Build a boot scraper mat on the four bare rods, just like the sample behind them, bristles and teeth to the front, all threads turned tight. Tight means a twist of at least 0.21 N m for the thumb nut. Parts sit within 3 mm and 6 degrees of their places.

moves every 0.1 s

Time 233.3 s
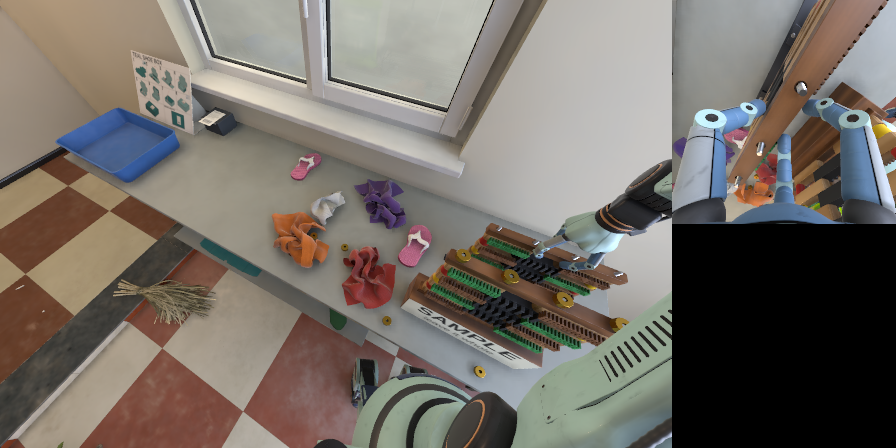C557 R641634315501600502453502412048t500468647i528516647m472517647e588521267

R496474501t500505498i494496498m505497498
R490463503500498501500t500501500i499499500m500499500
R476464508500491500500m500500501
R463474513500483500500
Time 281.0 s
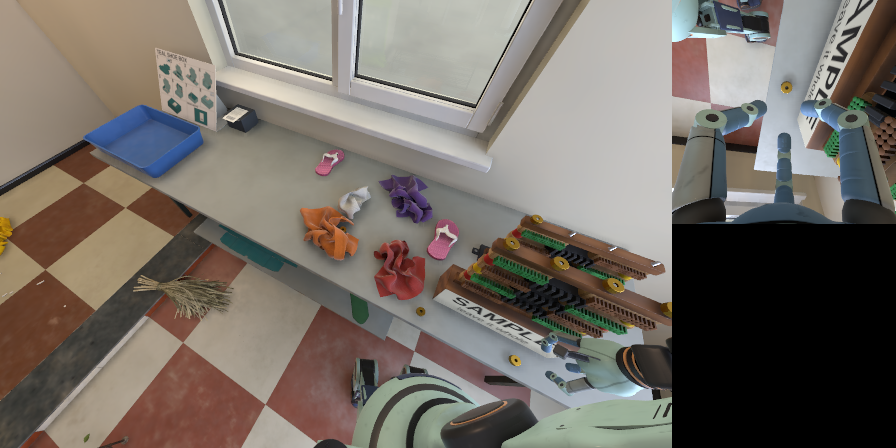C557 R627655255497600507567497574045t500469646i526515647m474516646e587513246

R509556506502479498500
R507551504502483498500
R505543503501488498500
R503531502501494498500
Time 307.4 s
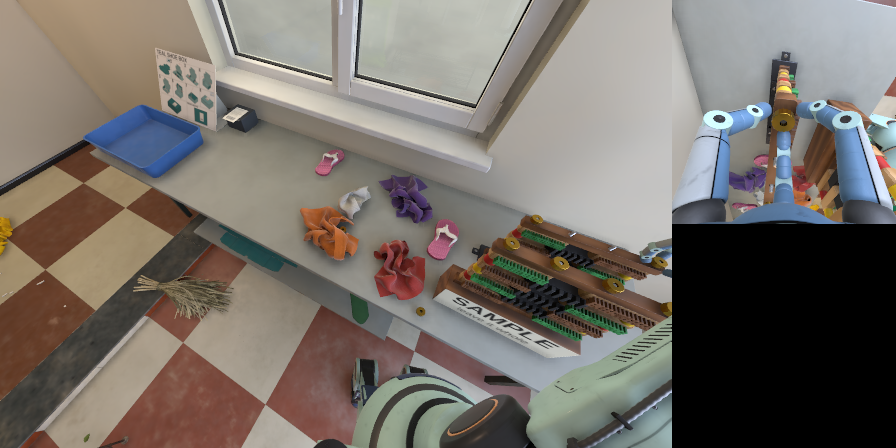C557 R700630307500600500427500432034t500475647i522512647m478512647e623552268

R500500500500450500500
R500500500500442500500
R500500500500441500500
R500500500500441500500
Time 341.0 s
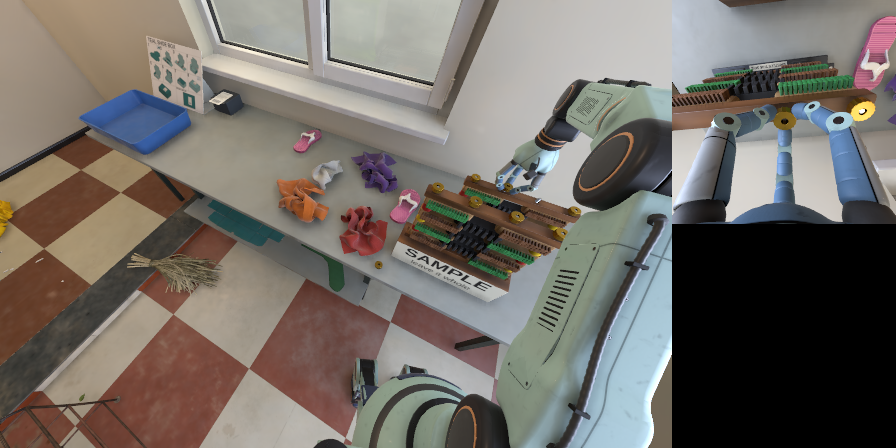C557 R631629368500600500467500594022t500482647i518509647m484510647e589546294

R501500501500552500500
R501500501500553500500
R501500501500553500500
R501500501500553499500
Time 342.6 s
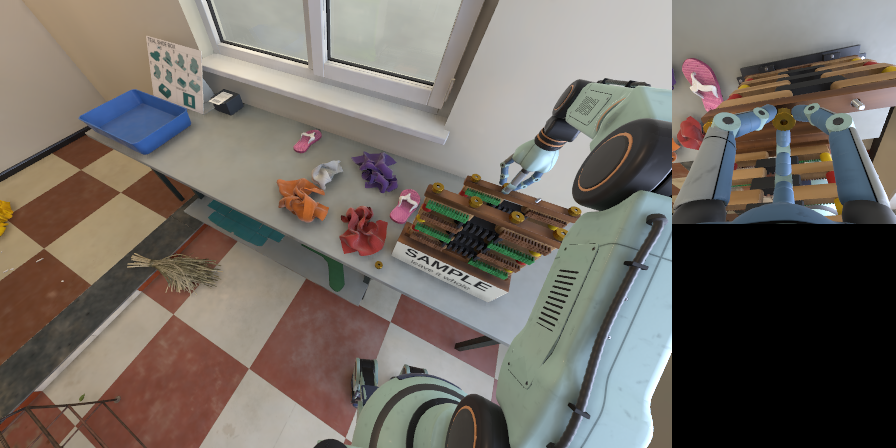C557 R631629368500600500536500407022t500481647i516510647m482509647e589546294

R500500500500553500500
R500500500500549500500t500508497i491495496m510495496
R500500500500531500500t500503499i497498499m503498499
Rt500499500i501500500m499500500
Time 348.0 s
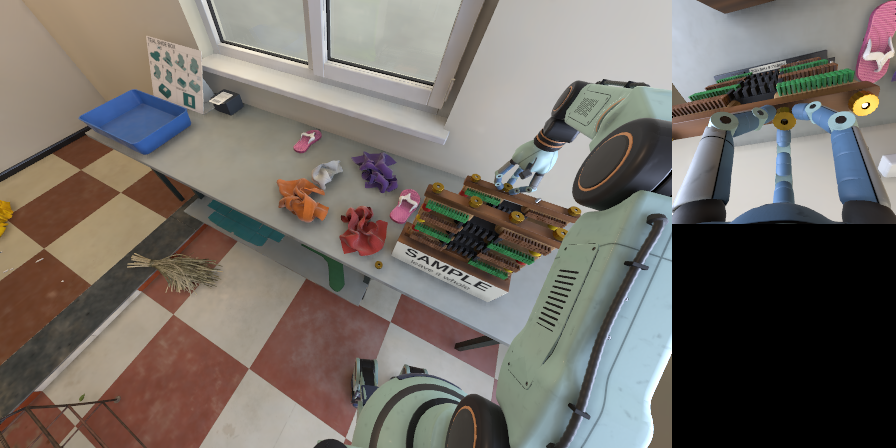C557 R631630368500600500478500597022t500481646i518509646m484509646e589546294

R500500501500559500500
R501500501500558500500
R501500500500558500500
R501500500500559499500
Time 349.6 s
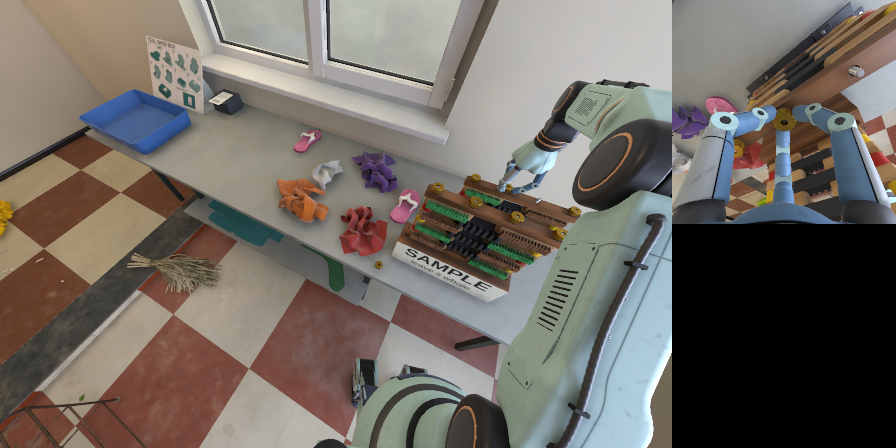C557 R631630368500600500481500402022t500481646i516510646m482509646e589546294

Rt500498500i501500500m499500500
R500500500500502500500t500496500i502501500m497501500
R500500500t500495500i503502500m496501500
Rt500497500
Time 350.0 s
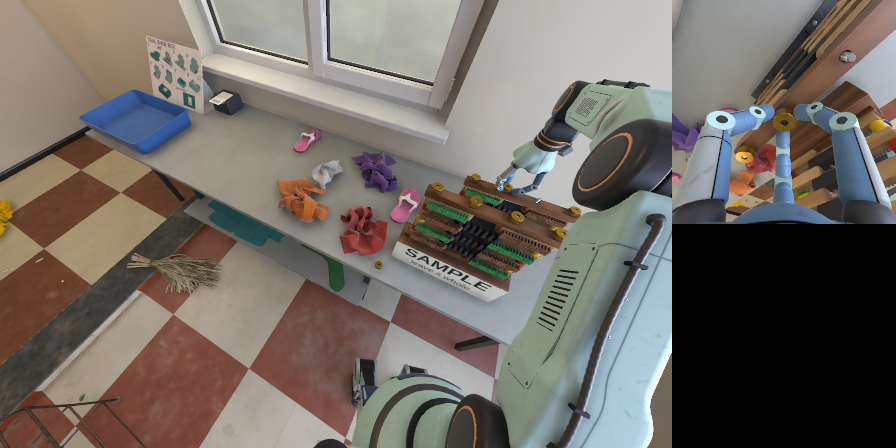C557 R631630368500600500471500404028t500478646i518511646m479510647e589546294

Rt500498500i502501500m498501500
Ri502501500m500502500
Rt500499501
Rt500499501
Rm500501500
Ri501500500
hold
R500500500500496500500
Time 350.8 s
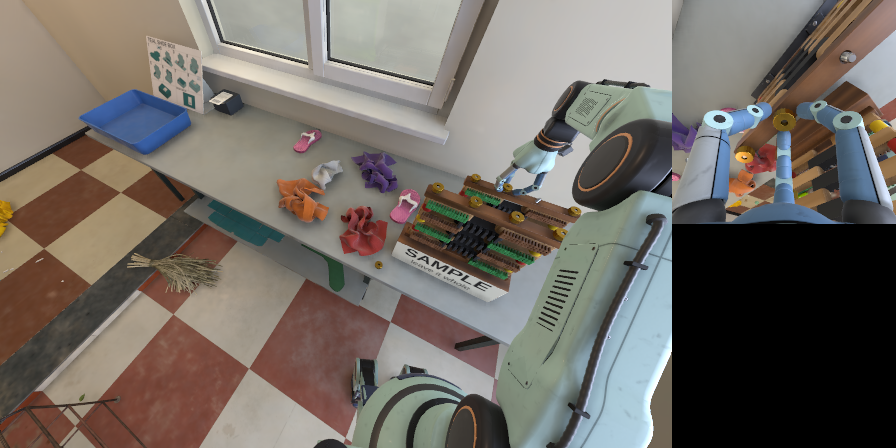C557 R631630368500600500471500404034t500475647i522513646m478512647e589546294

R500500500500475500500
R500500500500453500500
R500500500500443500500
R500500500500441500500
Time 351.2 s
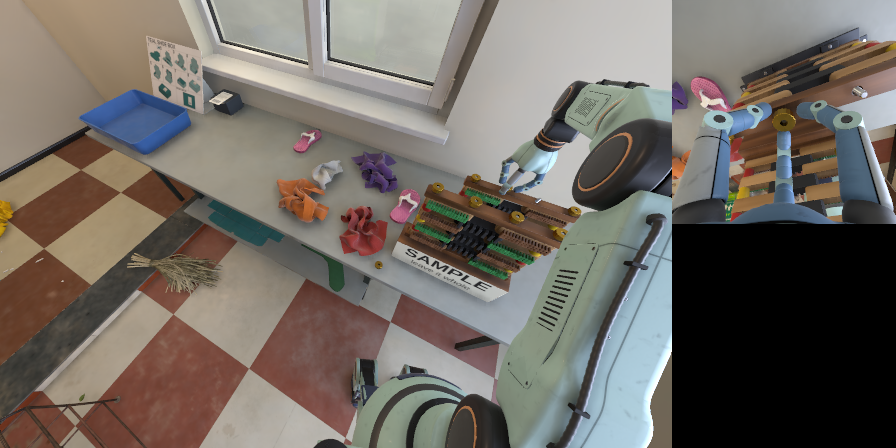C557 R631630368500600500518500402034t500475647i522513646m478512647e589546294

R500500500500440501500
R500500500500441501500
R501500500500441500500
R500500500500441500500
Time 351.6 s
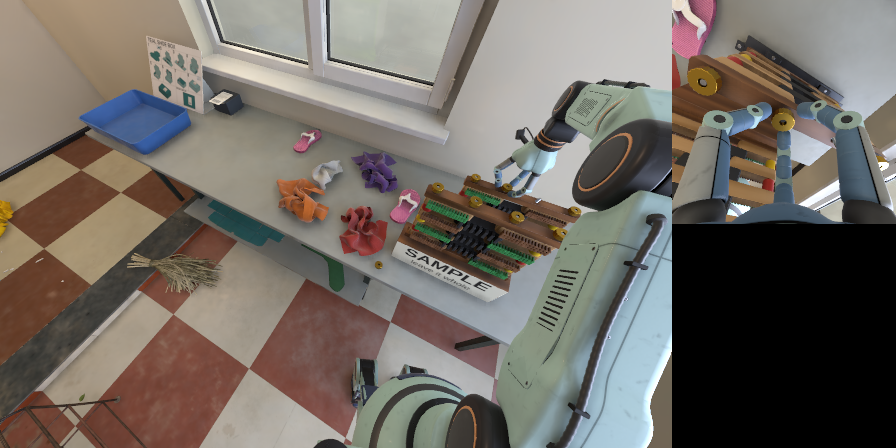C557 R631630368500600500593500463034t500475647i522513646m478513647e589546294

R500500500500441500500
R500500500500442501500
R500500500500442501500
R500500500500441500500
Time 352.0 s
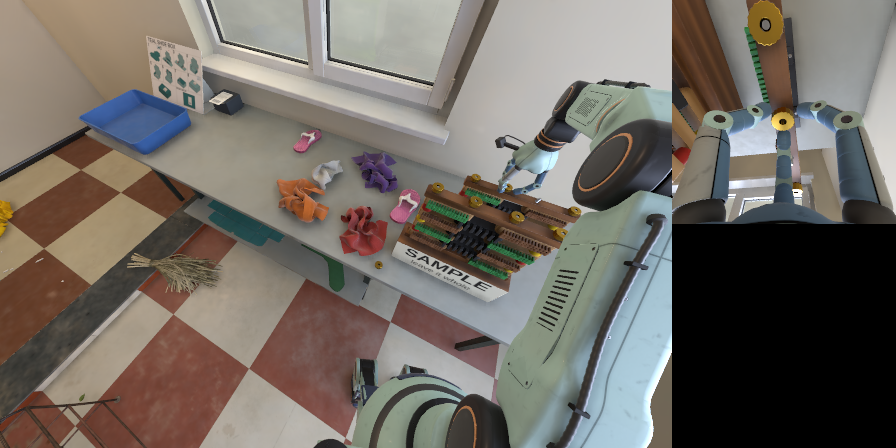C557 R631630368500600500587500550034t500475647i522513646m478513647e589546294

R500500500500441500500
R500500500500441500500
R500500500500441500500
R500500500500441500500
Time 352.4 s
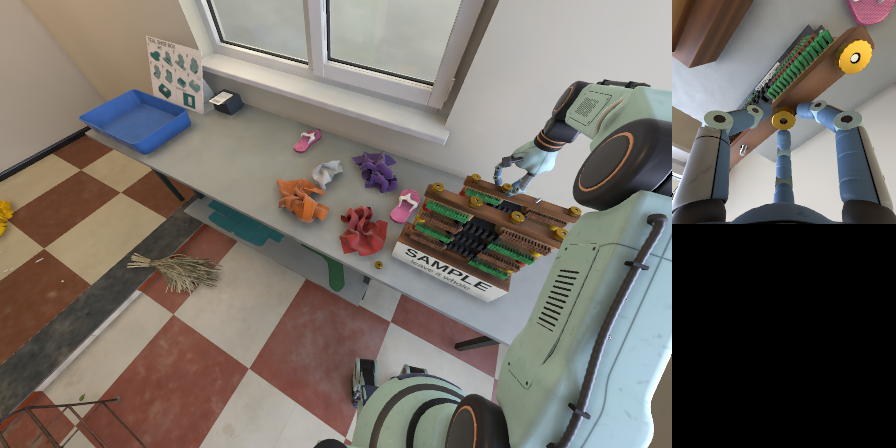C557 R631630368500600501526499597034t500475647i522513646m478513647e589546294

R500500500499442500500
R500500500499441500500
R500500500500440500500
R500500500500441501500
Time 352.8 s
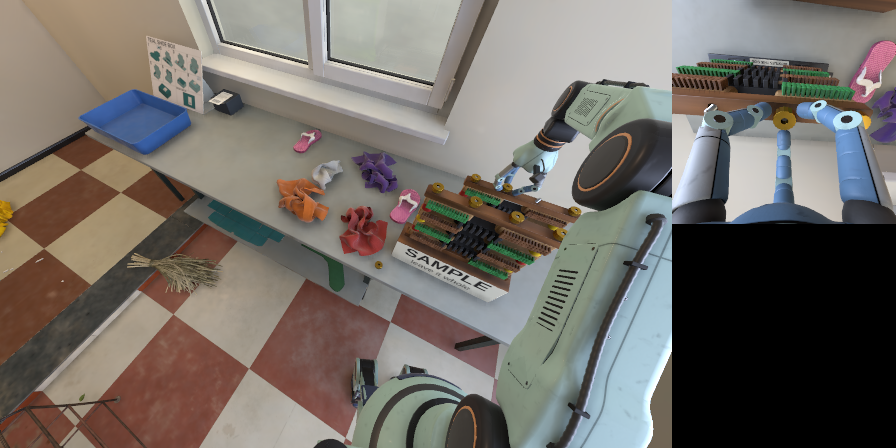C557 R631630368500600500441500581034t500475647i522513646m478513647e589546294

R500500500500441501500
R500500500500441500500
R500500500500441500500
R500500500500441500500t500505500i496497500m505497500
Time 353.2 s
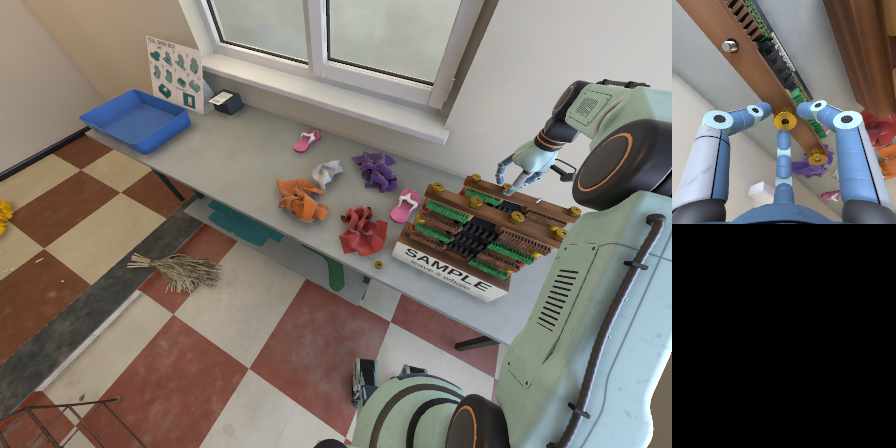C557 R631630368500600500400500493034t500475647i522513646m478513647e589546294

R500500500500441500500i491495500
R500500500500446500500t500506500m505497500
R500500500500467500500t500505500i501500500
R500500500500488500500t500501500i498498499m503499499
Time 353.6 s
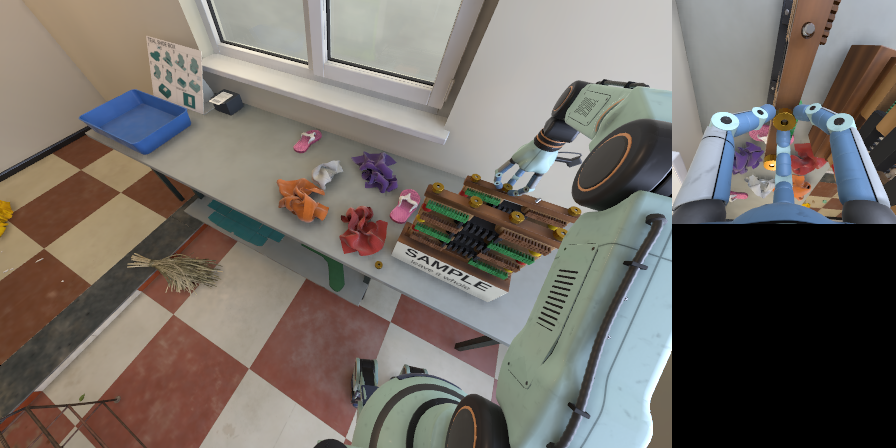C557 R631630368500600500430500428024t500481647i517511647m481510647e589546294

Rt500504498i494495497m507497497
Rt500506496i490494495m510496495
R500500500500504500500t500506497
R500500500500525500500i491495496
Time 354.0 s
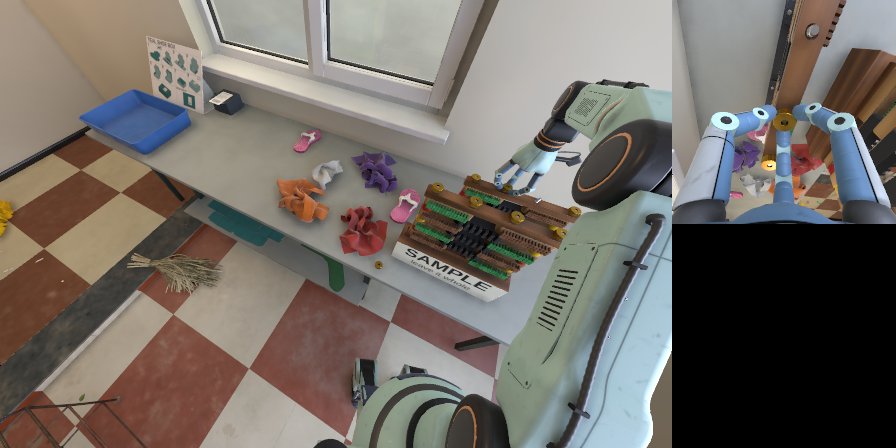C557 R631630368500600500430500428022t500482646i517510646m482509647e589546294

R500500500500547500500t500505498
R500499500500557500500i490496496m508495496
R500499500500559499500t500506497i488496495m509494496
R500500500500560499500t500507497i487495495m510494495
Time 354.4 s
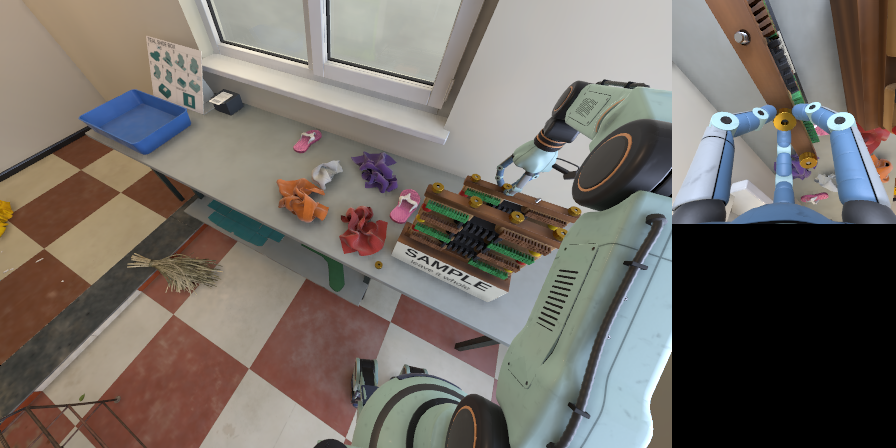C557 R631630368500600500401500488022t500481646i517510647m483510646e589546294

R500500500500559500500t500508497i487495494m511493495
R500499501500560500500m511494495
R500500501500559500500i487495494
R500500501500558499500m510494495
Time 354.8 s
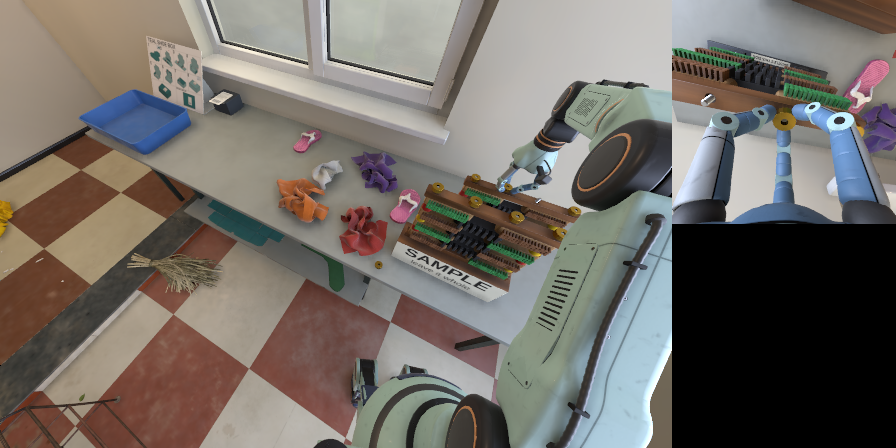C557 R631630368500600500429500570022t500481646i517509647m483509646e589546294

R501499501500559499500
R501500501500559500500
R501500501501559500500
R501500501501559499500
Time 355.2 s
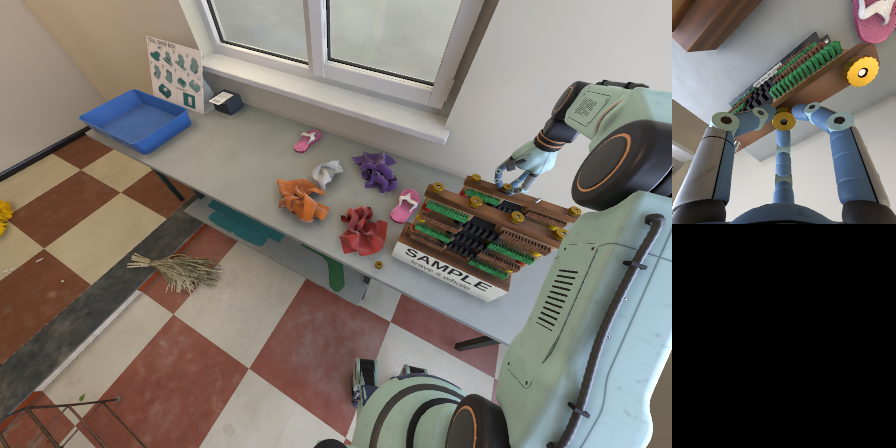C557 R631630368500600500520500598022t500481647i517509646m483509646e589546294

R501500501500560499500t500509496i486497494
R501500501500559500500
R501500501500559500500
R501500500500560499500i488497495
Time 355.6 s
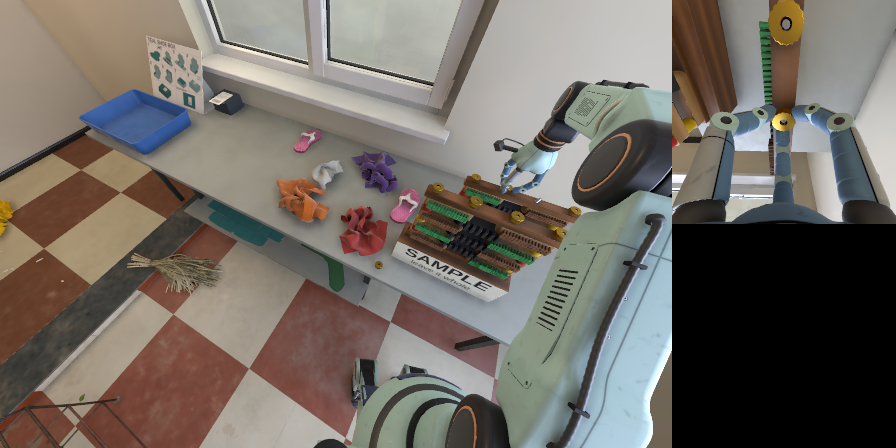C557 R631630368500600500590500545022t500481647i516510646m482508646e589546294

R501500500500559499500
R501499500500559499500
R501500500500559500500
R501500500501559500500
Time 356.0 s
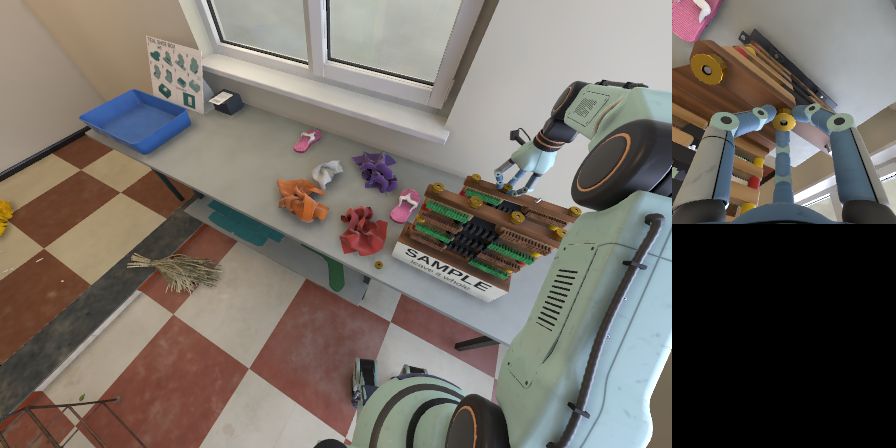C557 R631630368500600500591500458022t500481646i516510646m482508646e589547294

R501499500500559499500
R501499500500560499500i489495495m513496494
R501500500500558499500
R501500500500559500500
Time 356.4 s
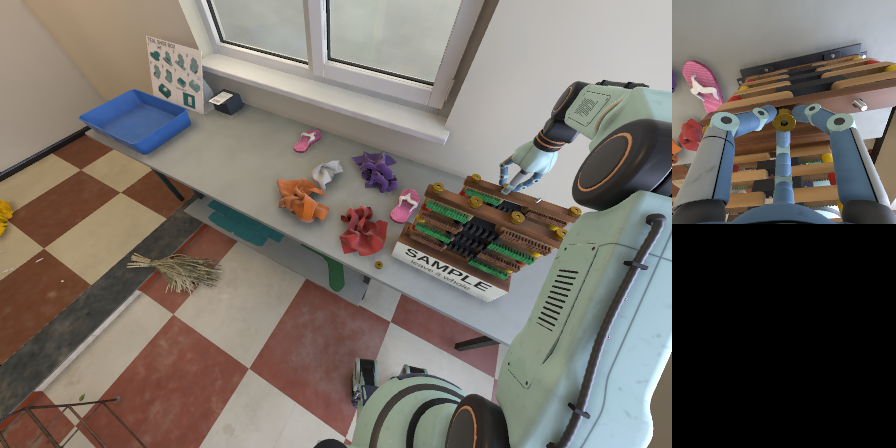C557 R631630368500600500535500406022t500482646i515511646m482509647e589546294

R500499500500555500500t500506497i492496496m509496496
R500499500500535500500t500502499i497499499m503498499
Rt500499500i501501500m499500500
R500500500500502500500t500496500i502502500m497501500
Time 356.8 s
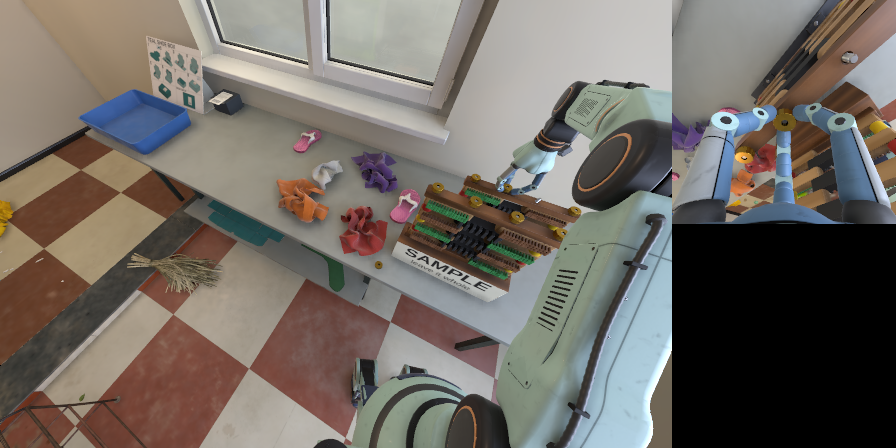C557 R631630368500600500472500404024t500481646i517511647m481510647e589546294

Rt500495500i503502500m496502500
hold
Rt500497500i503501500
hold
Ri502500500
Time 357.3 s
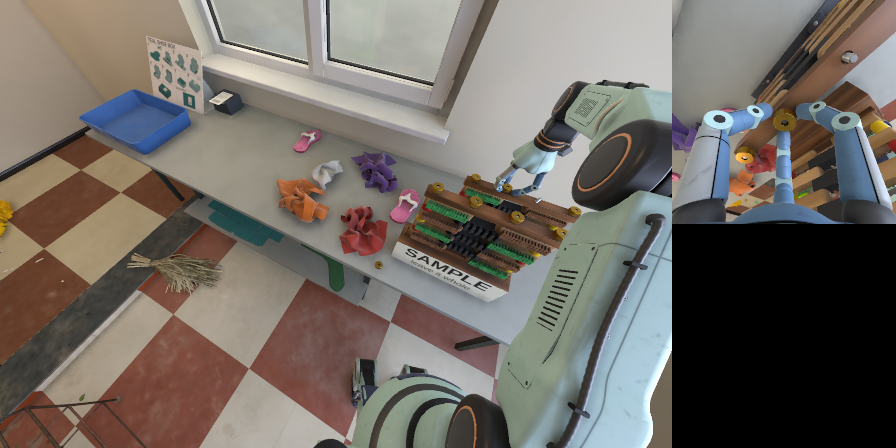C557 R631630368500600500471500404033t500476646i520513647m478512647e589546294

Rm500501500
hold
Rt500499501
hold
R500500500500496500500
R500500500500475500500
R500500500500453500500
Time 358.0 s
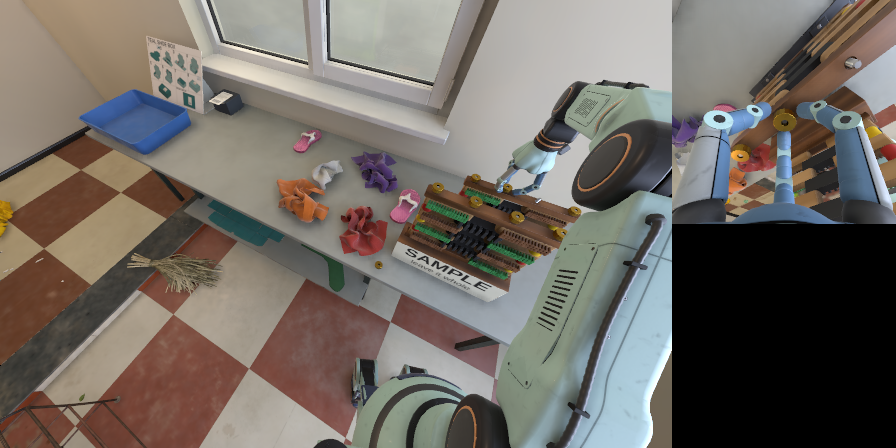C557 R631630368500600500479500402035t500474647i522513647m478513647e589546294

R500500500500443500500
R500500500500442500500
R500500499500442500500
R500500499500441500500
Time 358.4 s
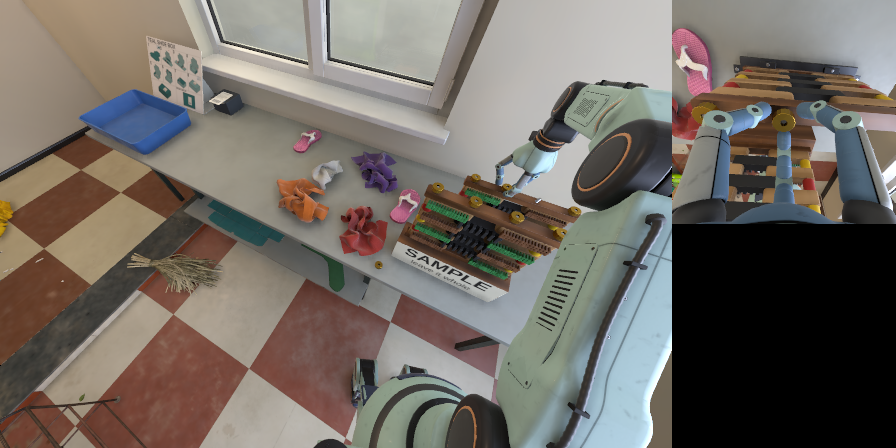C557 R631630368500600500560500420035t500474647i522513647m478513647e589546294

R500499500500441501500
R501499501500440501500
R501500500500441500500
R500501500500442500500
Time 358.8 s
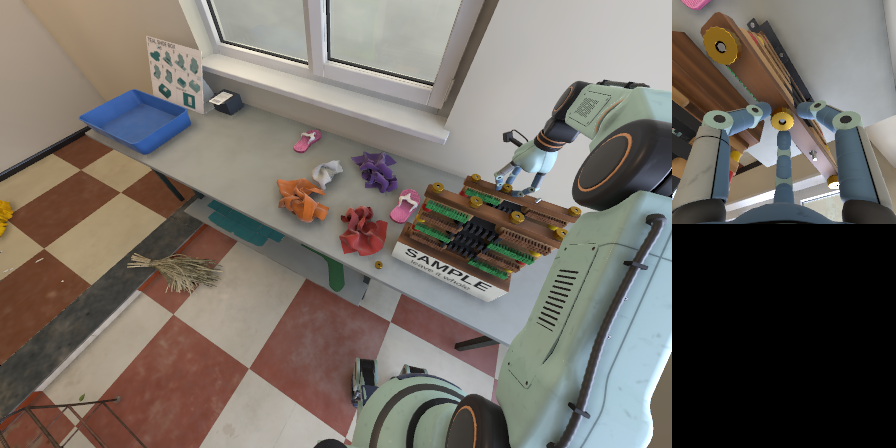C557 R631630368500600500600500508035t500474647i522513647m478513647e589546294

R499500500500441500500
R500500500500442500500
R500500500500441500500
R500500500499441501500
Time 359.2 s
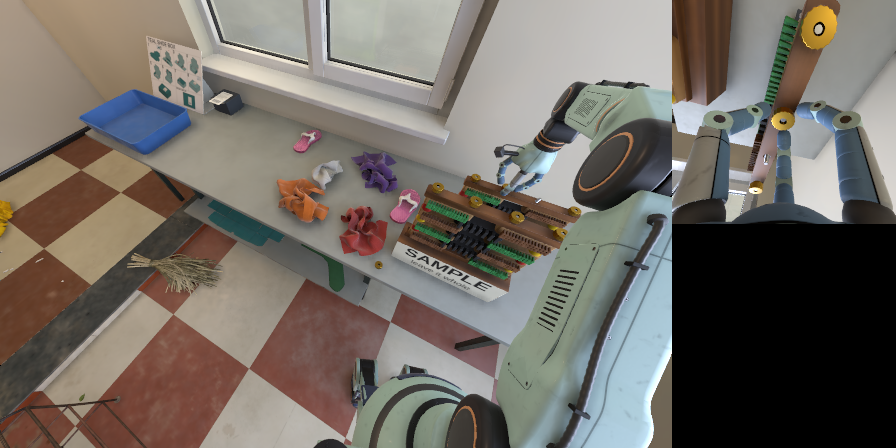C557 R631630368500600501556499583035t500474647i522513647m478513647e589546294

R500500500499442501500
R500500500500442500500
R500500500500441500500
R500500500500441500500
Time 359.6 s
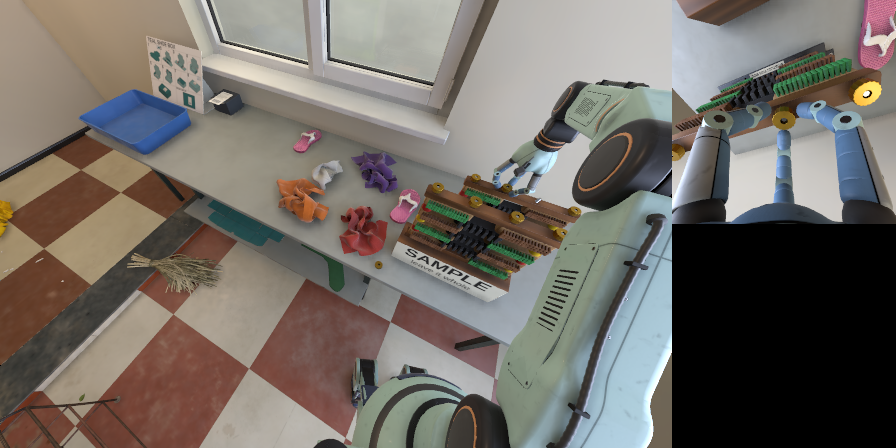C557 R631630368500600500471500596035t500474647i522513647m478513647e589546294

R500500500500441500500
R500500500500442500500
R500500500500441500500
R500500500500441500500
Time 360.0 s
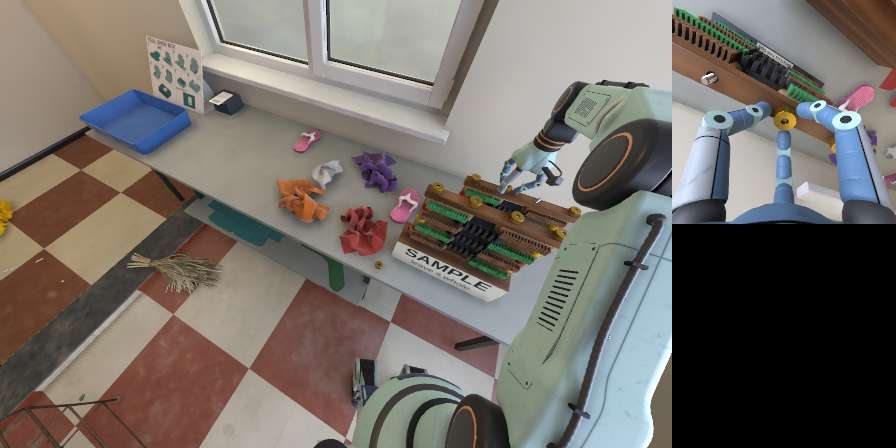C557 R631630368500600501407500537035t500474647i522513647m478513647e589546294

R500500500500442500500
R500500500500441500500t500506500i496497500m505497500
R500500500499441500500
R500500500499445500500t500506500i495497500m505497500
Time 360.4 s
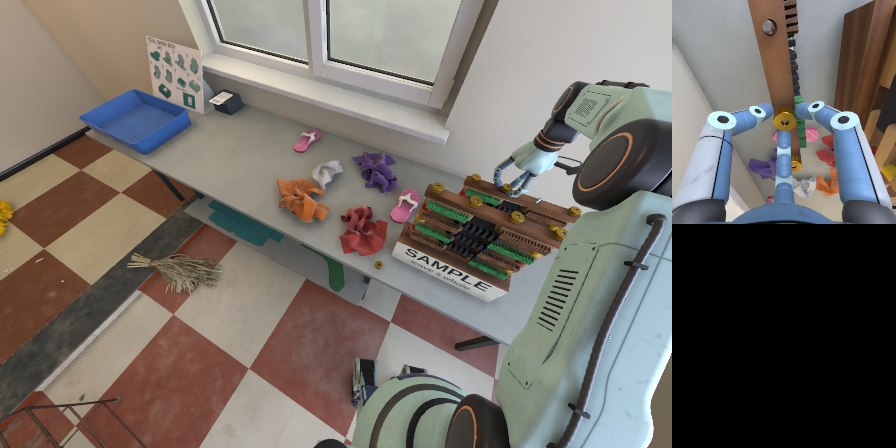C557 R631630368500600500413500451028t500479647i519511647m481511647e589546294

R500500500500466500500t500506500i495497500m506497500
R500500500500488500500t500502499i498499499m503499499
Rt500504498i494496497m507497497
Rt500508496i491493495m511495494
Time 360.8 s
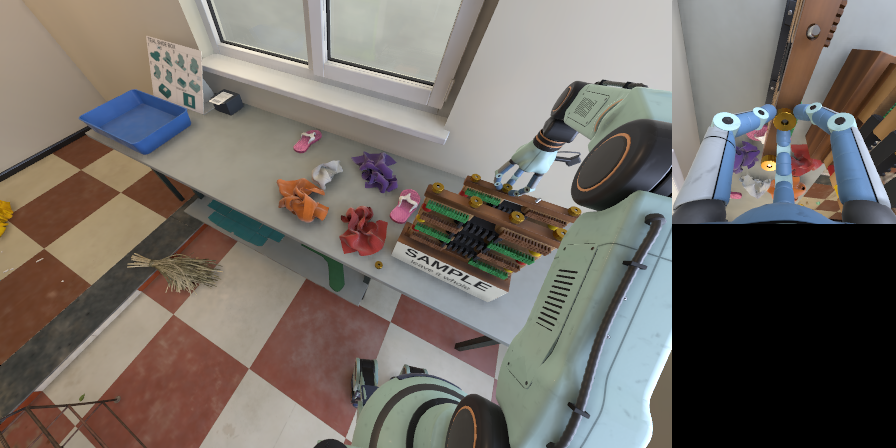C557 R631630368501600500432500427024t500481647i517511647m482510647e589546294

R500500500500504500500t500509496i489492494m513494494
R500500500501525500500m512494494
R500500500501547500500
R501499500500557500500i488494494
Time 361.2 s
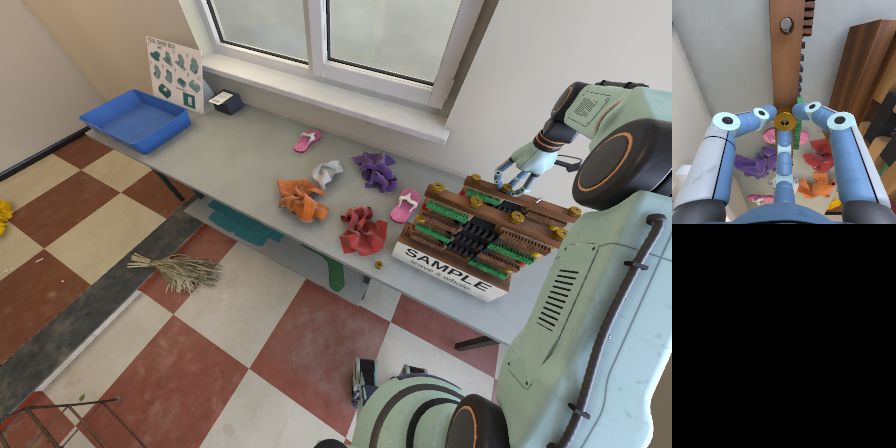C557 R631630368500600501410501456022t500482647i518509647m484510647e589546294

R501499500500558500500i488495494
R500500500500559500500
R500500500500559500500
R500499500500559500500i488495495m510492495
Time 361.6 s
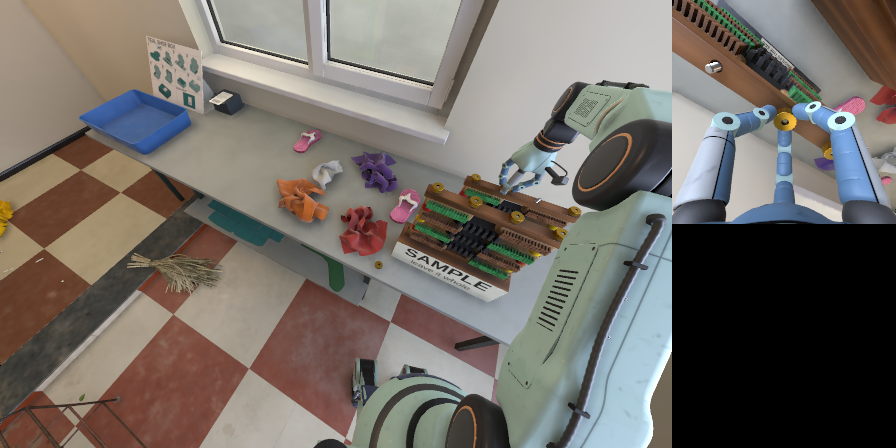C557 R631630368500600500410500543022t500482647i518509646m484510647e589546294

R500499500500559500500
R500500501500559500500
R500500501500558500500
R500499501500559499500
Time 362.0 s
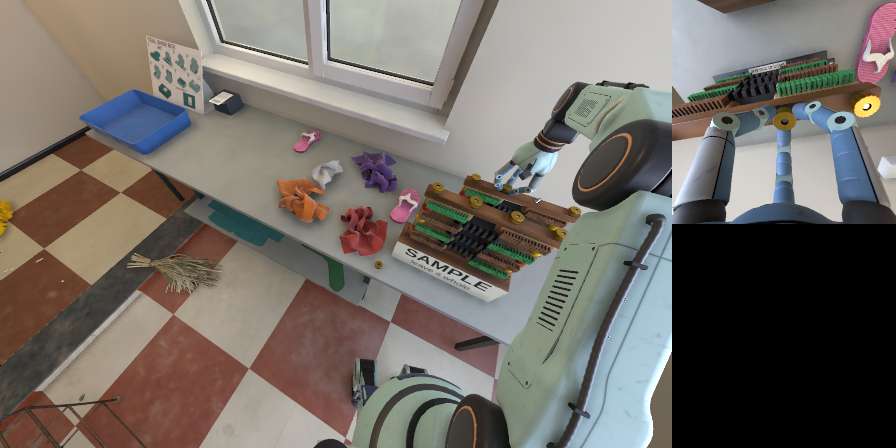C557 R631630368500600500466500594022t500481647i518509646m484509647e589546294

R500499501500559499500
R500500501500559500500
R500500501500559500500
R501500501500559500500i488497495m510494495
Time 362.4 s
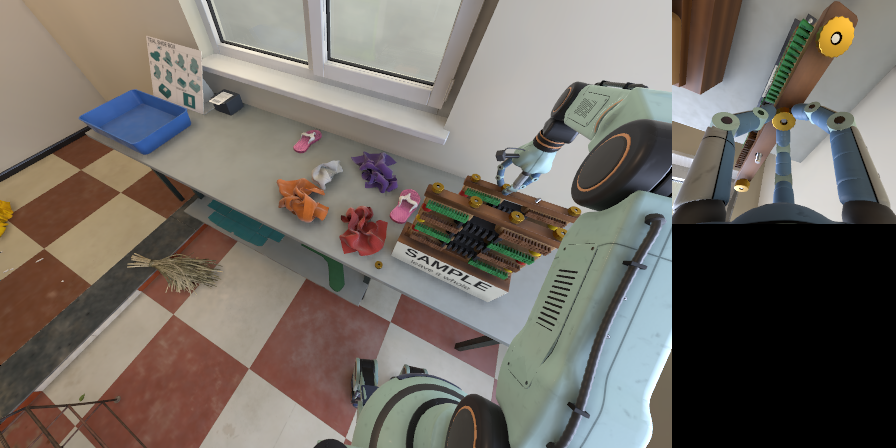C557 R631630368500600500552500585022t500481647i517509646m483509647e589547295

R501500501500559499500
R501500501500559499500
R501500500501559499500
R501500500501558499500
